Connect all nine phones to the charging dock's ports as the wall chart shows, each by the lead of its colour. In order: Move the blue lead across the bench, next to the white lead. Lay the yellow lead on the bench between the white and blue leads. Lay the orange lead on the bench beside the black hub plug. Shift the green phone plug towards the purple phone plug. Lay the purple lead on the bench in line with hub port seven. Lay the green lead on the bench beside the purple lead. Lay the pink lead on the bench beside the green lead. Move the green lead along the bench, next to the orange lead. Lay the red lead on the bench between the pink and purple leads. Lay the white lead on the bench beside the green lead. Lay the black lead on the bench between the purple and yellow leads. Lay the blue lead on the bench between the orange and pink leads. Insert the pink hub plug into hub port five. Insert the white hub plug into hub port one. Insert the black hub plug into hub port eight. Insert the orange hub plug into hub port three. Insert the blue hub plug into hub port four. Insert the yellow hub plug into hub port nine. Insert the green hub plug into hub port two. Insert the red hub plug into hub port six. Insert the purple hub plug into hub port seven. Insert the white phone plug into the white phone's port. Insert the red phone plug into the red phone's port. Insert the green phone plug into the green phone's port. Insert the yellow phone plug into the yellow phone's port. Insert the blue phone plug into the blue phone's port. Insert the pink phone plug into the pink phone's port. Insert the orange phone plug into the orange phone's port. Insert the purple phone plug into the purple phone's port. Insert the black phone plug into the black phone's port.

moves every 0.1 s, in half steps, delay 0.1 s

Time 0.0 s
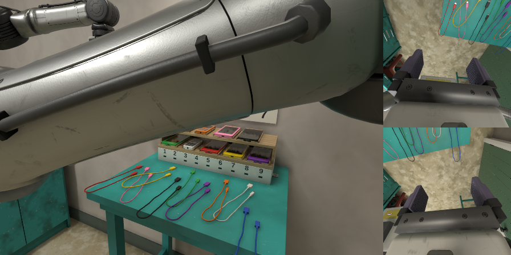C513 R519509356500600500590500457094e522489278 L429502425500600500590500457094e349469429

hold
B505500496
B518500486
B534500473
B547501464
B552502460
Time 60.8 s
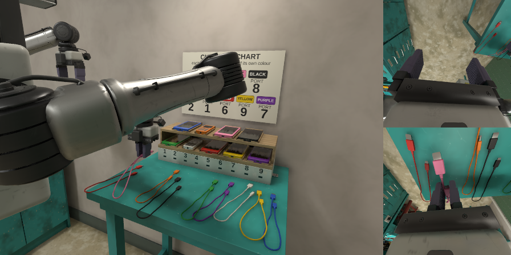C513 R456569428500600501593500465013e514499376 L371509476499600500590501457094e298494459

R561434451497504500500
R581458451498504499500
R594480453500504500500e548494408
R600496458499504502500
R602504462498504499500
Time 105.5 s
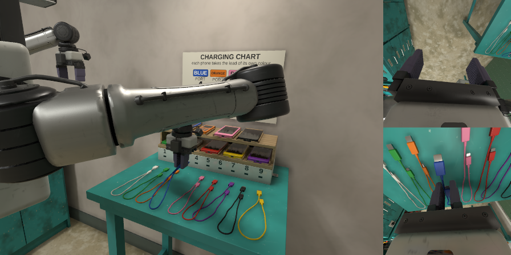C513 R490580423500600499589500454014e529509356 L371509476499600500590501457094e298493459

R511554516
R507536508
R506528502
R503516500
hold
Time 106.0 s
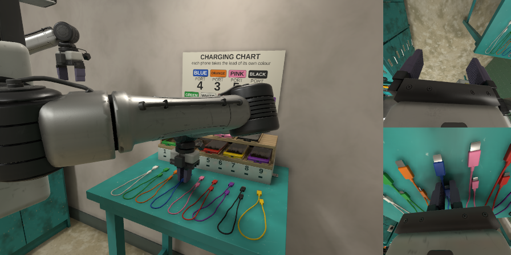C513 R493594427500600499589500454014e528517360 L371509476499600500590501457094e298493459

hold
R500500500501500498510
hold
R500500500500500500500
hold
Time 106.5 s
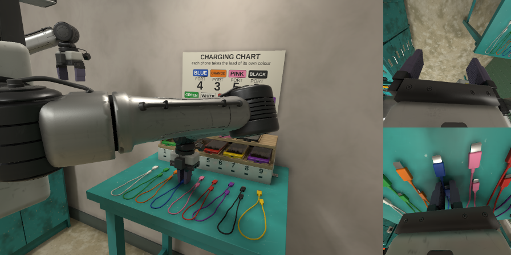C513 R493595427500600500589500454016e528518360 L371509476499600500590501457094e298493459

hold
hold
R500490500
R500476500
R503458500
R504448498
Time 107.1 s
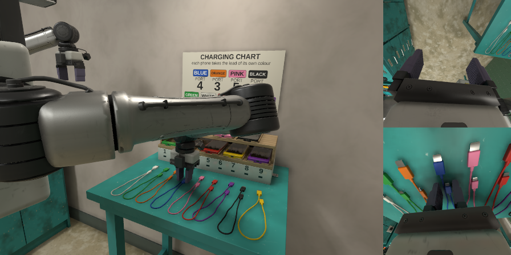C513 R493592427500600500589500454024e528517360 L371509476499600500590501457094e298493459

R506454499e504470488
R504468498e501478496
R501484498e501486496
hold
hold
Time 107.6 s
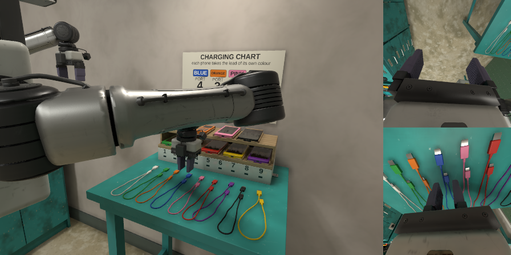C513 R494582427500600500589500454024e529511357 L371509476499600500590501457094e298493459

hold
B500499499
B500499489
B500500473
B500501459
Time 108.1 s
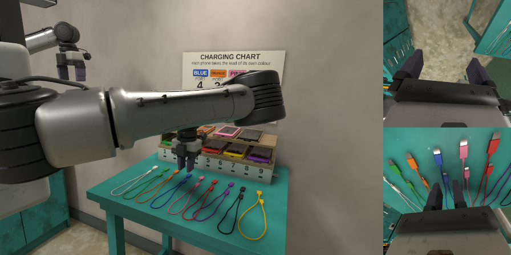C513 R495583426500600500588500453024e529510356 L373509476499600500590501456094e299493460

B500500457
B500500467
hold
hold
hold
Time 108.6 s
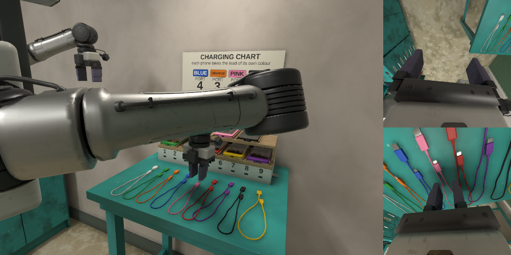C513 R504582412500600500582500443024e529511339 L389509477499600500584501446094e314493470

hold
hold
hold
hold
R500500503 L507510498500500500460
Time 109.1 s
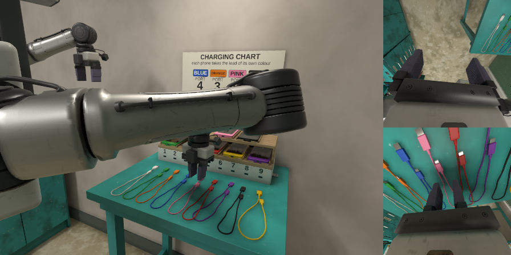C513 R504583413500600500583500444024e530511340 L389509477499600500584501446094e313493470

R501500506 L519522492500500500460
R502502507500498500500 L538542484500500500460
R502502507500498500503 L553558480500498500500
R503502510 L565572474500496500460
R503500510500498500500 L569578472501496498460
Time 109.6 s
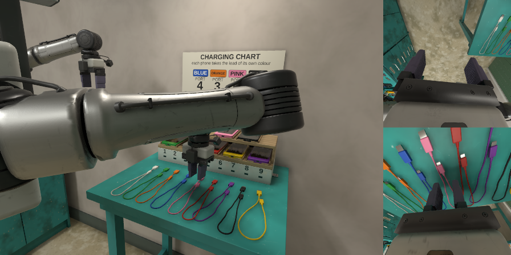C513 R504583414500600500583500444024e529511341 L396517475499600500585501447081e318494472

R502502514501494498500 L570582471501496498460e555502520
R504504518501492498500 L570582471501496498464e561502519
R504504521503492500500 L573580470501496498500
R504504521503492500500 L575580472501496498500
R504504521501492498500 L573582470501496498500
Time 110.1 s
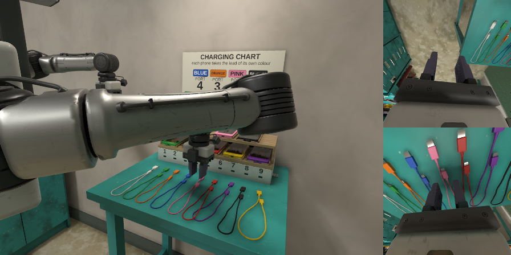C513 R504584418501600501586500449027e528512344 L414538467499600501587501450036e334495477

R504506521501492498500 L572582472501494498500
R504506521503490500500 L571580474e584518509
R504506521503490500500 L572580472501496498500
R504506518501492498500 L573582470501496498500
R504508518501492498500 L572582472501494498500
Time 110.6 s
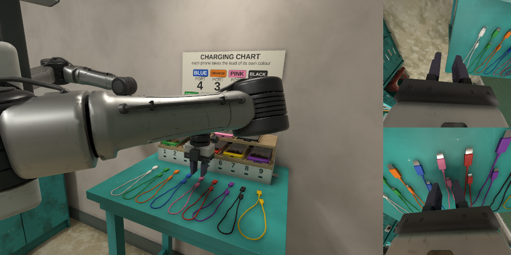C513 R506585424501600502590500456027e527514348 L433560459500600502589502454027e356501480

R503508515 L573582473501494498500
R501504511500496500500 L573580473501496498500
R501502508 L569572472501496498500e583538483
R502504507 L565562474e572534482
R501504506 L549542482e556524483
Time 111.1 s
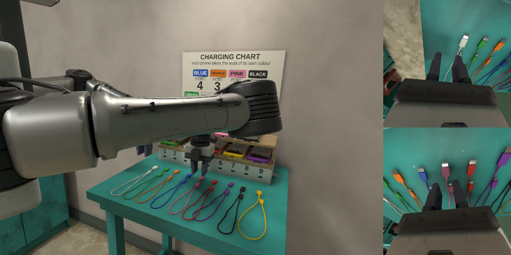C513 R506586428502600503592499460027e525515351 L452581452500600503590502457027e379512478

R501504506502498501500 L531524489
R499502504 L515510497
hold
hold
hold
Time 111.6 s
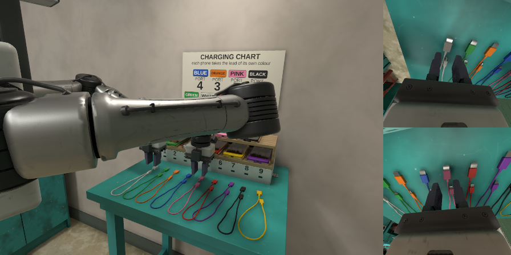C513 R507587429501600503592500461027e525516352 L460588449500600503591501458027e388516476

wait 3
R500506500500504500500 L499508502
R501514498500508500500 L498516503
R501526498500512500500 L496522502500498500500
R501532498500512500500 L498522503
R501528498500508500500e498510506 L498522503
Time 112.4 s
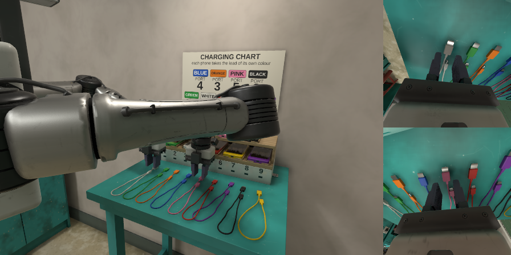C513 R507590428501600503590500456027e525517352 L460591449500600503591501458027e388517476

R500518500 L499520502
R502508501
hold
hold
R500500500500500500473 L500500500500500500473
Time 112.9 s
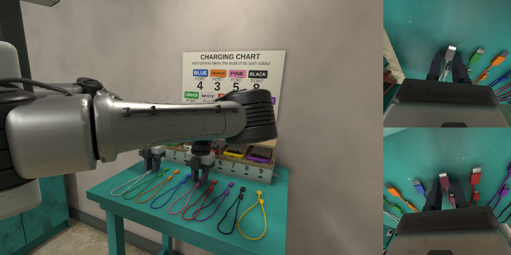C513 R507595428501600503588500453027e525519353 L459594450500600503591501459027e388519476

hold
hold
hold
hold
hold
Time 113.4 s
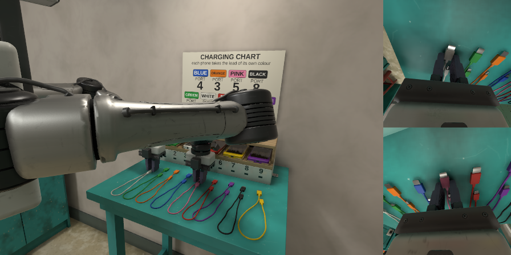C513 R507595428501600503588500453015e525519353 L459594450500600503591501459016e388520476

hold
hold
R500490500 L502490501
R501482506 L502480507
R507478523500496500500 L508476526
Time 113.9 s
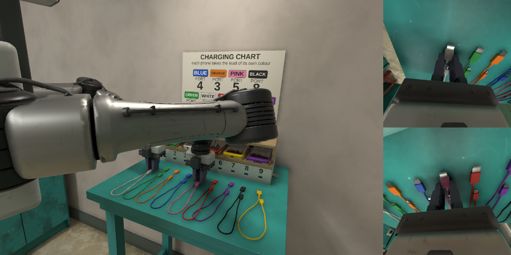C513 R507593428501600503588500453015e525519353 L460593450500600503591501459015e388519476

R511482541500494500500 L512480547500502500500
R512486547500494500500 L514486554500504500500
R512494540 L515492547
R512498527501498498500 L512498530
R511500519501498498500 L510500520
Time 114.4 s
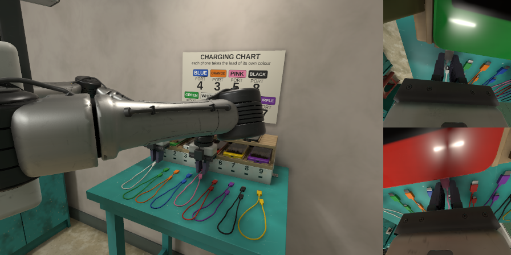C513 R510590438501600503590500456015e521519359 L463589461500600503590501457015e387518476

R508500516 L508500516e504494498
R505500514 L506500515
R503500510 L506500509
hold
hold
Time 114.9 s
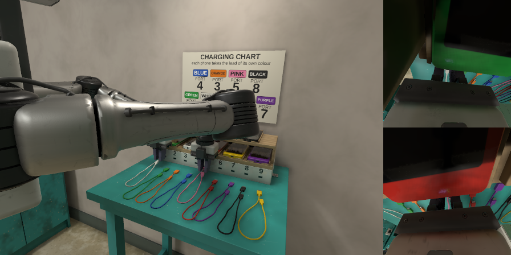C513 R512590441502600503590500457015e519520362 L465589464500600503590501457015e388518476

hold
hold
R503498502 L502500504
R504498505 L505500506
R504498511 L506500509
R506498515 L506498515
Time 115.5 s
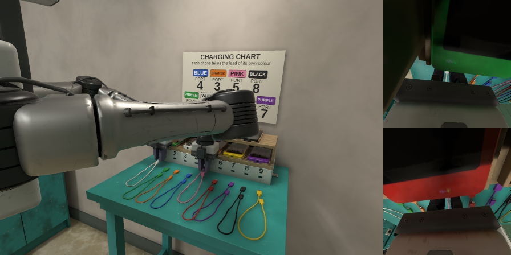C513 R512590442502600503590500457015e519520362 L465589465500600503590501457015e388518476

R509498517 L508496519
R511496521 L512494524501500498500
R513496525 L514494528
R514494528 L516494532
R513494525 L514492528
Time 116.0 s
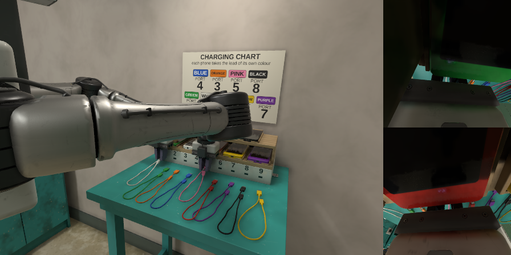C513 R513590444501600502590500457015e517521365 L466589467500600502590501457015e389518475

R510496520 L510494523
R506498512e501494498 L508496516e502500501
R504500505 L504498508e498498503
R502500504 L502498507e496498502
Le498500503
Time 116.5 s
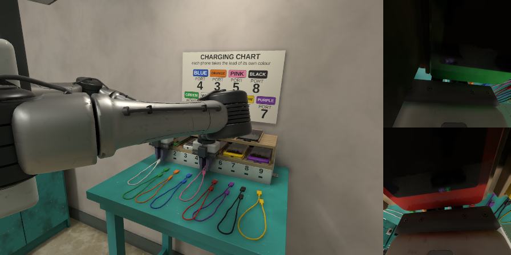C513 R513590444502600503590500457015e517520365 L466589467500600502590501457015e389518475

hold
hold
R500500500 L500498503
R498502496 L498500496
hold
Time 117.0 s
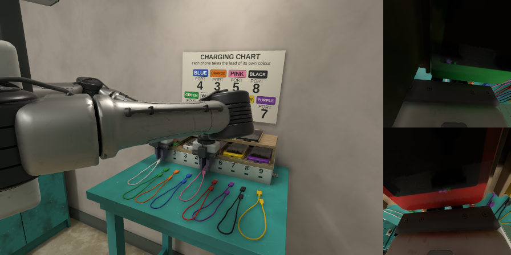C513 R513590444502600503590500457015e517520365 L466590467501600503590501457015e388519475

hold
R500500497 L498498499
R502500501499500502510 L500498503500500500510
R502500501499500502509 L500498503500500500509
hold
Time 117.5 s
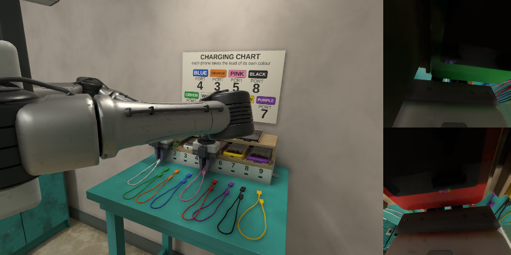C513 R513590444501600503590500457015e517521365 L466590467501600503590500457015e388519476

hold
hold
hold
hold
hold
hold
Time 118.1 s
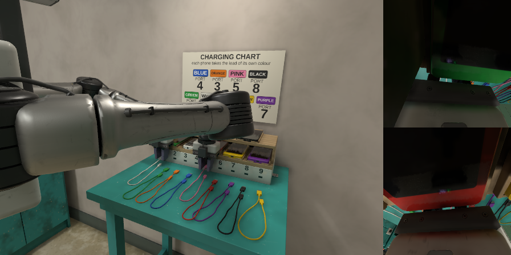C513 R513590444501600503590500457024e517521365 L466589467501600503590501457024e388518476

L500502500
hold
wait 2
L500502500
L501502498500500500476
hold
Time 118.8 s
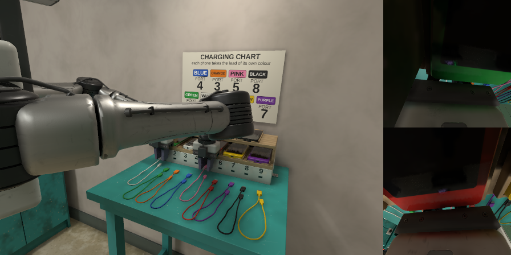C513 R513590445501600503590500457024e517521365 L466590467501600503590501457024e388519475

hold
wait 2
L500500500
hold
hold
L502498507
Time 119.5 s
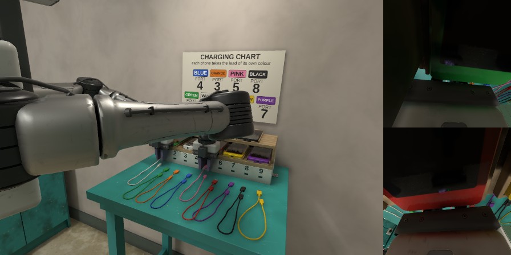C513 R513590444501600503590500457024e517521365 L466590467501600503590501457015e388519475

L507496513
L510494520
L512494524
hold
hold
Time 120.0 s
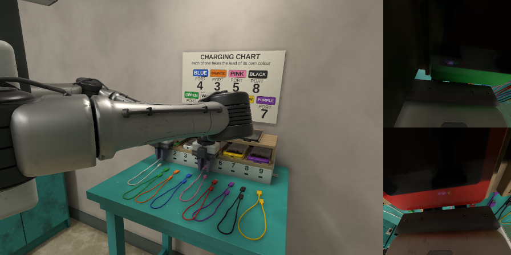C513 R513590443501600503590500457024e517521365 L466590467500600501590501456015e389519475

L508498516
L504500508
L502500507
hold
hold
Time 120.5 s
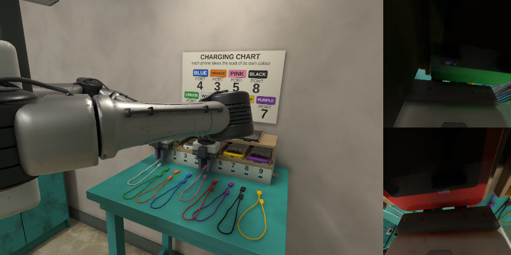C513 R513590444501600503590500457024e517521365 L466590467500600502590501457015e388519475

L502500501
L498502496
hold
hold
hold
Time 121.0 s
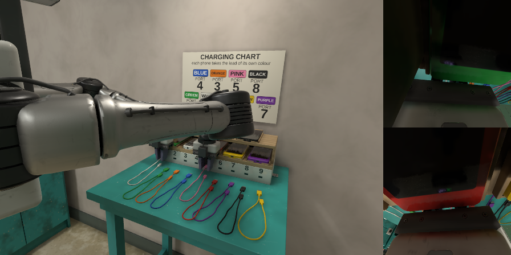C513 R514590445501600503590500457024e517521365 L466590467501600504590500457015e388519476

L498500499
L502500501499500502510
L502500501500500500509
hold
hold
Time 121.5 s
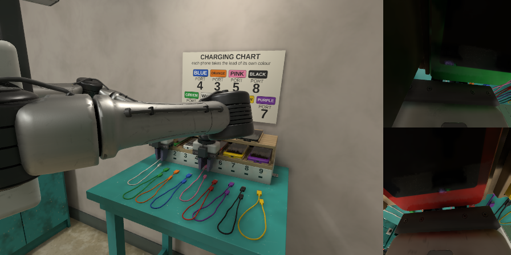C513 R513590444501600503590500457024e517521365 L466590467501600503590501457015e388519475

hold
hold
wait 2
R498488496500500500504 L498490496500500500504
R498476486 L497480490
R511464466500502500500 L504472475500502500500
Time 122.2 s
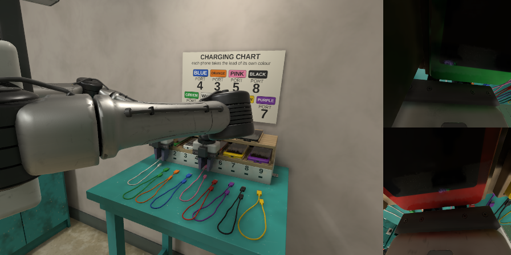C513 R513589444501600503590500457024e518520364 L466589467501600504590500457024e388519476

R531462446500504500500e535468444 L516470459499504502500e521472489
R556472430500506500500e538470431 L531474443499504502500
R572488422498508499500 L541482436500504500500
R579498420500508500500 L547494432500504500500
R578504421500506500500 L547506435500506500500
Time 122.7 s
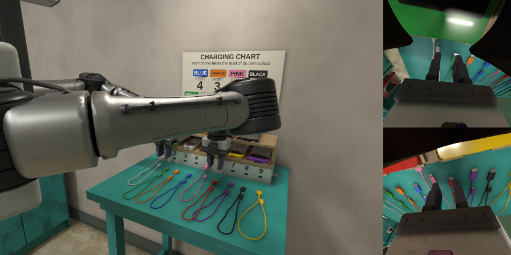C513 R523582430502600503588500453028e526514349 L471583456501600503589501454028e394514473

R573514428500506500500e524506433 L545516441
R562522439e516506449 L538520451500504500500
R541524456500502500500 L524520465
R521522476 L513518480
R507512490
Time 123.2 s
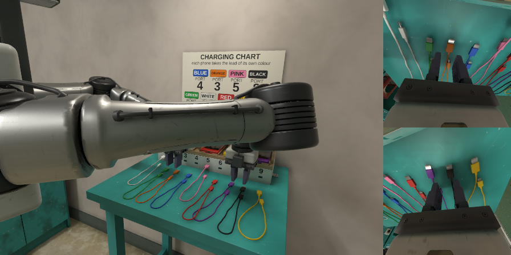C513 R541586412502600503586500450028e532516333 L482586441501600503587501451028e407518465

L501504498
R502500501
hold
hold
hold
hold
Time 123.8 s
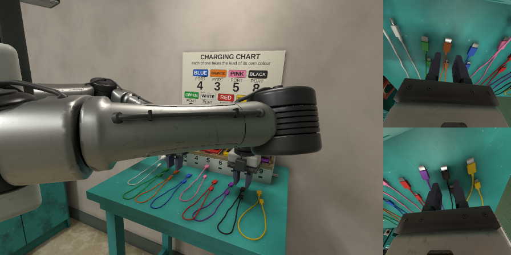C513 R542587411502600503586500450028e532517332 L483588440501600503587501451028e408519465

hold
R500506500 L500506500500498500500
R500514500500502500500 L499514502
R500526500 L498524503500496500500
R500532500500502500500 L496530505500496500500e501508498
R500528500 L498528503e501510498
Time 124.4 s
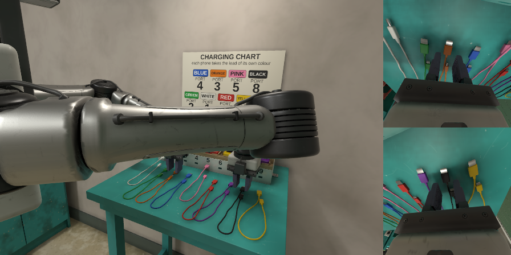C513 R542591411502600503586500449028e532518333 L482591441501600503588501453028e408520465

R500518500 L499520502e501506498
R500512497 Le500508500
hold
hold
R502498501500500500472 L500498500500500500472
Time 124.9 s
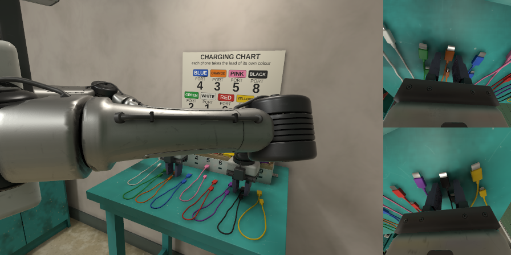C513 R542595411502600503586500448028e532520333 L482595441501600503588501453028e408522464

hold
R500500500
hold
hold
hold
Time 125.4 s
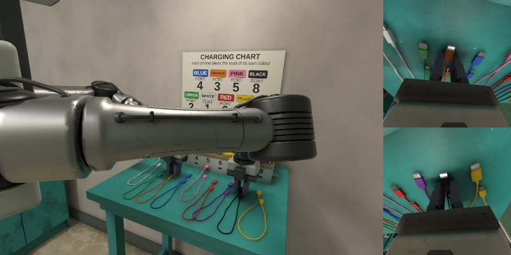C513 R542594411502600503586500448015e532520333 L482594441501600503588501453016e408522464

hold
hold
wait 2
R500492500 L502492501
R501482506500498500500 L502482504500498500500
R508476526500492500500 L511476519500496500500
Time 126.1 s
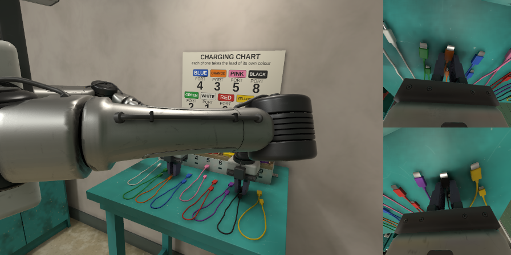C513 R542593411502600503586500449015e532520333 L482593441501600503588501453015e408522464

R514478544500488500500 L519476535500494500500
R515486549500488500500 L521484541
R513494543500490500500 L519492537501496498500
R510498530 L513500525
R510500520 L509500517
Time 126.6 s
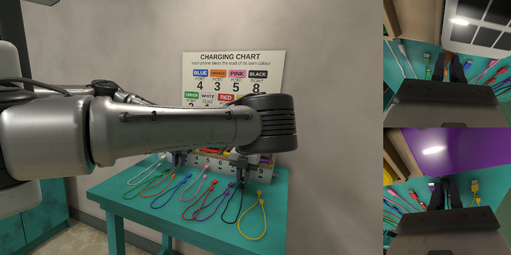C513 R545589421501600503590500457015e529520342 L487589450501600503590501457015e409521464

R508500516 L509500514500500500500
R507500513 L507500513
R504500508 L504500508
hold
hold
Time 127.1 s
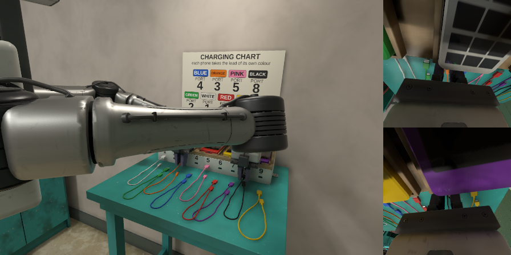C513 R547589425501600503590500457015e527521347 L488589453501600503590501457015e410521463

hold
hold
hold
hold
hold
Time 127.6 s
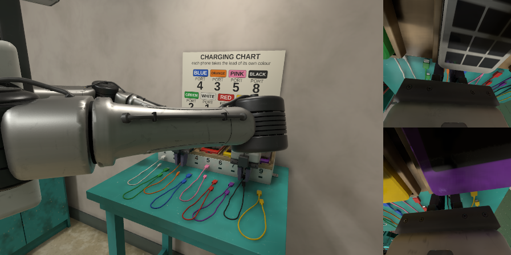C513 R547589425502600503590500457015e527521347 L488589453501600503590501457015e410521463

R502500504 L502500504
R504500508 L504502508
R506500512 L506500512
R507498513 L507498513
R508496516 L508496519
